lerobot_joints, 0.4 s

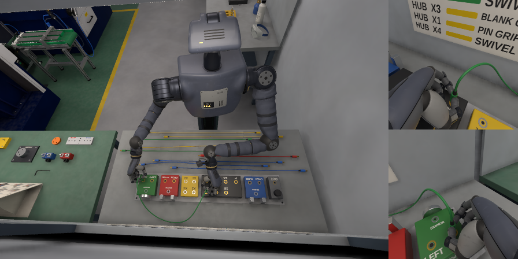R joints -34 13 37 118 47 -40 35, 362 -448 66, 57 40 -72, 60 -80 4, 2, tips 20 35 106, 18 58 108, 6 45 63, -10 43 56, -22 42 51. L joints 41 11 -88 103 -12 -89 139, 471 -90 77, 41 -51 -75, -80 -60 -3, 2, tips 20 -35 106, 19 -58 107, 7 -45 62, -10 -43 56, -22 -42 50. Torso joints 806. Base. Camera 634 -98 1053, -49 -1 -87, 11 99 -8
{"right_j1.pos": -34.4, "right_j2.pos": 12.6, "right_j3.pos": 37.4, "right_j4.pos": 118.1, "right_j5.pos": 46.7, "right_j6.pos": -40.3, "right_j7.pos": 35.3, "right_grip.pos": 2, "right_thumb_x.pos": 19.7, "right_thumb_y.pos": 34.8, "right_thumb_z.pos": 106.1, "right_index_x.pos": 18.4, "right_index_y.pos": 57.9, "right_index_z.pos": 107.9, "right_middle_x.pos": 6.2, "right_middle_y.pos": 45.1, "right_middle_z.pos": 62.5, "right_ring_x.pos": -9.8, "right_ring_y.pos": 43.0, "right_ring_z.pos": 56.0, "right_little_x.pos": -21.8, "right_little_y.pos": 41.8, "right_little_z.pos": 50.7, "left_j1.pos": 41.3, "left_j2.pos": 10.7, "left_j3.pos": -88.0, "left_j4.pos": 102.5, "left_j5.pos": -12.4, "left_j6.pos": -88.6, "left_j7.pos": 139.5, "left_grip.pos": 2, "left_thumb_x.pos": 20.0, "left_thumb_y.pos": -34.5, "left_thumb_z.pos": 106.0, "left_index_x.pos": 19.3, "left_index_y.pos": -57.6, "left_index_z.pos": 107.4, "left_middle_x.pos": 6.5, "left_middle_y.pos": -45.2, "left_middle_z.pos": 62.1, "left_ring_x.pos": -10.0, "left_ring_y.pos": -43.2, "left_ring_z.pos": 55.6, "left_little_x.pos": -21.9, "left_little_y.pos": -41.7, "left_little_z.pos": 50.4, "t1.pos": 806.2, "forward.pos": 0.0, "left.pos": 0.0, "turn_left.pos": 0.0}

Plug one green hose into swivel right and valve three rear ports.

{"right_j1.pos": -34.3, "right_j2.pos": 12.6, "right_j3.pos": 37.3, "right_j4.pos": 117.8, "right_j5.pos": 46.8, "right_j6.pos": -40.3, "right_j7.pos": 35.2, "right_grip.pos": 0, "right_thumb_x.pos": 18.7, "right_thumb_y.pos": 51.9, "right_thumb_z.pos": 97.1, "right_index_x.pos": 22.3, "right_index_y.pos": 38.9, "right_index_z.pos": 93.9, "right_middle_x.pos": 6.2, "right_middle_y.pos": 44.4, "right_middle_z.pos": 63.0, "right_ring_x.pos": -9.9, "right_ring_y.pos": 43.2, "right_ring_z.pos": 56.0, "right_little_x.pos": -21.1, "right_little_y.pos": 41.0, "right_little_z.pos": 51.3, "left_j1.pos": 41.5, "left_j2.pos": 11.0, "left_j3.pos": -87.6, "left_j4.pos": 103.6, "left_j5.pos": -12.2, "left_j6.pos": -89.3, "left_j7.pos": 138.9, "left_grip.pos": 0, "left_thumb_x.pos": 18.8, "left_thumb_y.pos": -44.6, "left_thumb_z.pos": 101.1, "left_index_x.pos": 20.3, "left_index_y.pos": -47.7, "left_index_z.pos": 101.5, "left_middle_x.pos": 6.6, "left_middle_y.pos": -44.6, "left_middle_z.pos": 61.7, "left_ring_x.pos": -10.2, "left_ring_y.pos": -43.5, "left_ring_z.pos": 55.4, "left_little_x.pos": -21.9, "left_little_y.pos": -42.7, "left_little_z.pos": 50.4, "t1.pos": 806.0, "forward.pos": 0.0, "left.pos": 0.0, "turn_left.pos": 0.0}
